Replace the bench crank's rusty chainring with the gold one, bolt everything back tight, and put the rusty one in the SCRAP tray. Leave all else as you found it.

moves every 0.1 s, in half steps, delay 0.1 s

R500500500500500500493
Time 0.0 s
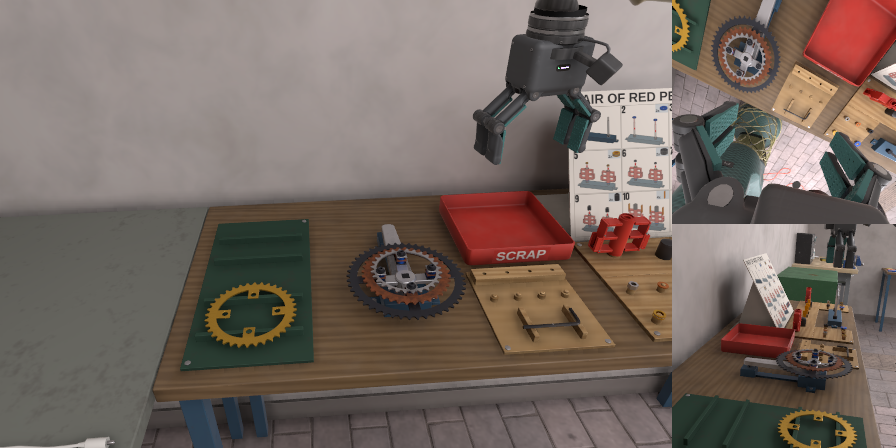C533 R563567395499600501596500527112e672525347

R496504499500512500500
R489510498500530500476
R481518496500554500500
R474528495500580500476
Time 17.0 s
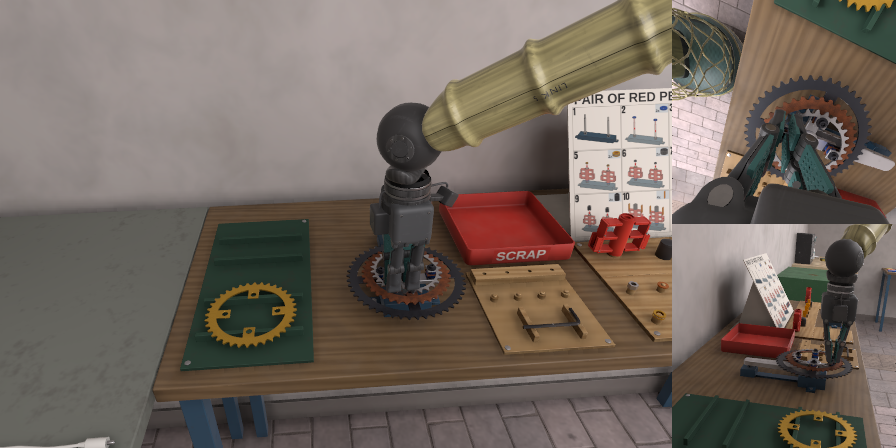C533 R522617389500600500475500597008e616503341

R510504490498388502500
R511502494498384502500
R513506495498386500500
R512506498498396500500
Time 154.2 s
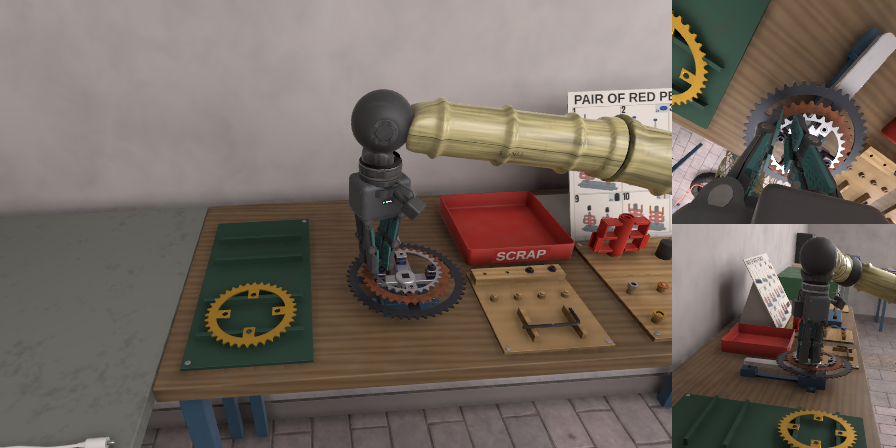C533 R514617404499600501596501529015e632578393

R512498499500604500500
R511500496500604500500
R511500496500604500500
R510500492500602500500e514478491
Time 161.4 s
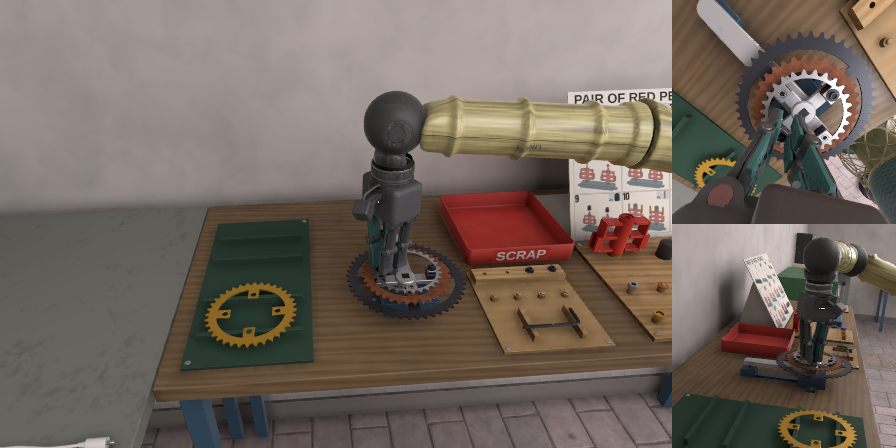C533 R518617402499600501549501413015e637569389

R503500487498600500500e506478491
R501502487500598500500e504474489
R498500488500598500500
R493500487500600500500
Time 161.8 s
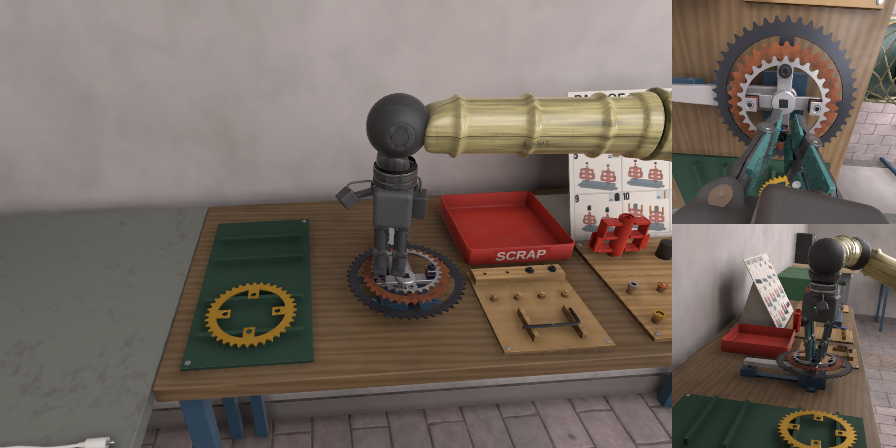C533 R518617400499600501476501403015e639564387

R492498490500602500500
R492498490500604500500e491468488
R490500492500604500500
R489500494500604500500
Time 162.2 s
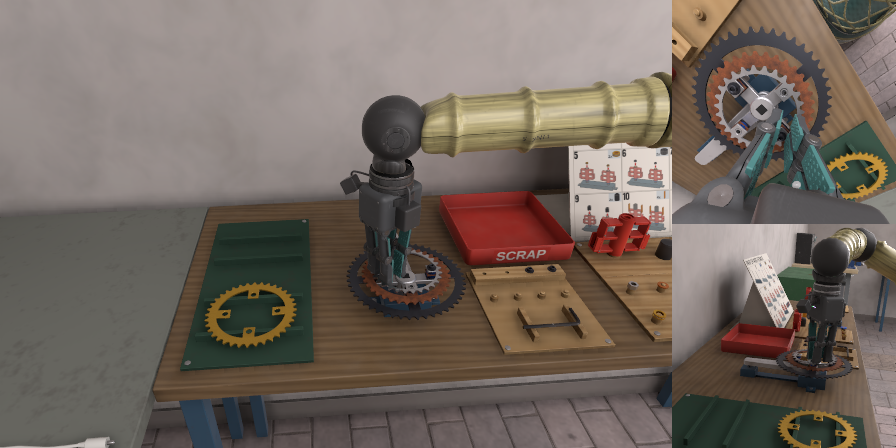C533 R517617397499600501415500448015e637556384

R485498497500604500500
R485498499500604500500
R486500501500606502500e482464483
R486500503500608502500e482466483
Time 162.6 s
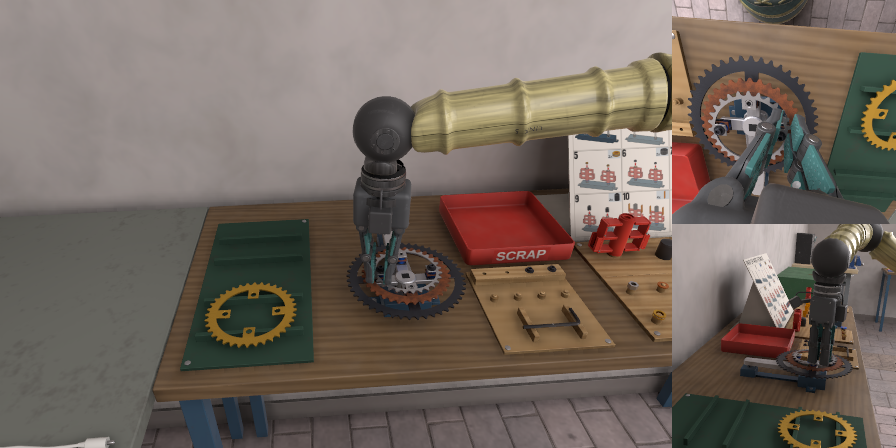C533 R514617397499600501403499524015e633547380

R489500506500608500500
R490500508500608500500
R491500508500584500500
R497500503500540500500
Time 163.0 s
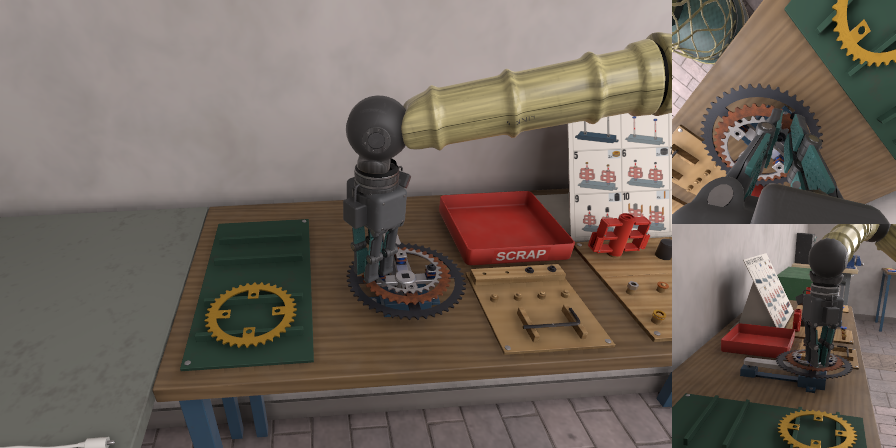C533 R511617398499600501449499586015e628538375

R500500502500506500485
R500502500500494500500
R502502498500468500500
R505502493500426500500e521536520
